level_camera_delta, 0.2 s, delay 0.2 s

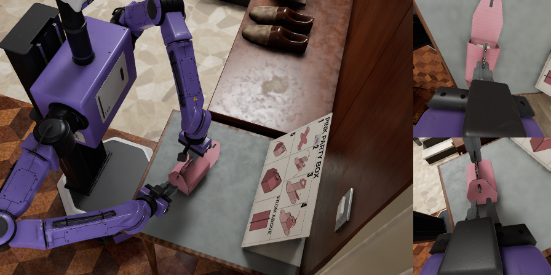R -54 1219 556, 48 55 69, 82 0 -57, 20. L 21 1190 661, 0 100 0, 81 0 -59, 3. Base. Camera 2052, 4 85 52, 100 -5 0

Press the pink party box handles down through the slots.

R474513459500500500500 L500464500500532500497 B500500500
